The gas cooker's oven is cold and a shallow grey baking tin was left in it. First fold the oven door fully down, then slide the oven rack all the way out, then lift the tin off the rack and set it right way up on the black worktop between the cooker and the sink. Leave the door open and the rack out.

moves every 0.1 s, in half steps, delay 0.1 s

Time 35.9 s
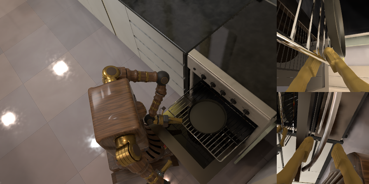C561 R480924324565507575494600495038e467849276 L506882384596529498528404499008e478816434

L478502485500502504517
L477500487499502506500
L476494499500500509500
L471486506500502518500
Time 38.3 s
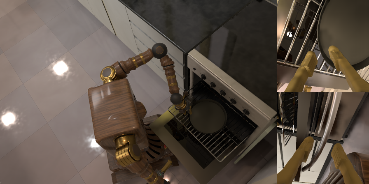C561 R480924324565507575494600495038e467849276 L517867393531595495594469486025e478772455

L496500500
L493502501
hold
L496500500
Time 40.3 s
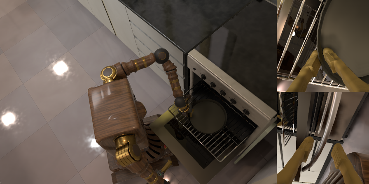C561 R480924324565507575494600495038e467849276 L520879393526597496595474485003e481781451

hold
hold
hold
hold
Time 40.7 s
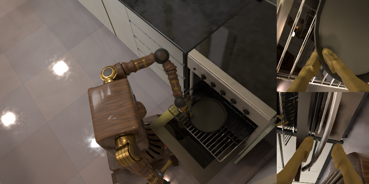C561 R480924324565507575494600495038e467849276 L520879393526597496595474485001e481781451

hold
L496496500
L497496501
hold
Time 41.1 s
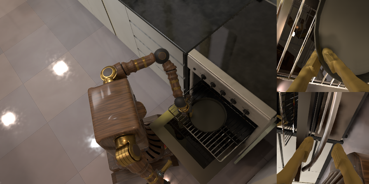C561 R480924324565507575494600495038e467849276 L520879393526597496595474485001e481781451

L498496499
hold
hold
hold
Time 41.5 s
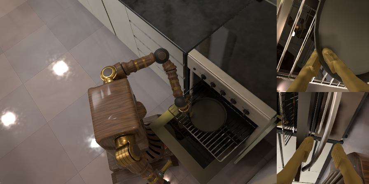C561 R480924324565507575494600495038e467849276 L520878393526597496595474485001e480781451

L497486501499500488500
L498474499497500479500
L498462499494500466500
L497456496493500459500
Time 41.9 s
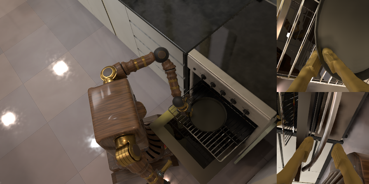C561 R480924324565507575494600495038e467849276 L520876393533594495593467486001e480780452

L493444492493502459500
L486432484494504466500
L472412475496510476500
L454398466499518488500e488448512
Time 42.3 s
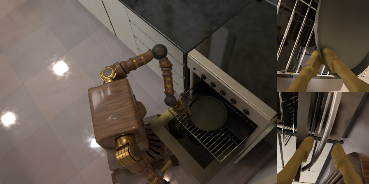C561 R480924324565507575494600495038e467849276 L519866391553585491583447486002e478777457

L442390459500524496500e484432510
L434388457501528498500
L434386461500528500500
L436380471500530500500
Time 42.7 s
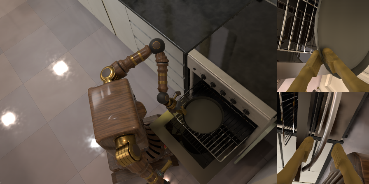C561 R480924324565507575494600495038e467849276 L510848385553583483579444475002e476766458

L444376486498528499500
L451372501499524497500e433418547
L457370515499518497500e422428555
L463370526
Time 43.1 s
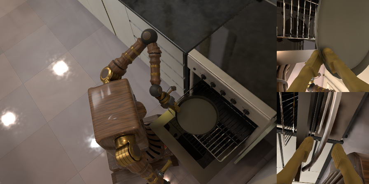C561 R480924324565507575494600496038e467849276 L501826383550583475574444462002e467748462

L465370532498506499500
L467370535
L467370535
L466370537
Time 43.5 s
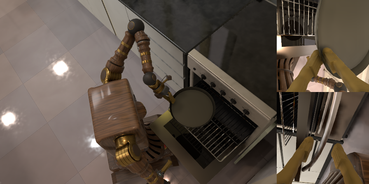C561 R480924324565507575494600495038e467849276 L495804389549583473573444459002e450736471

L466374537
L467382535
L473404529
L480430523
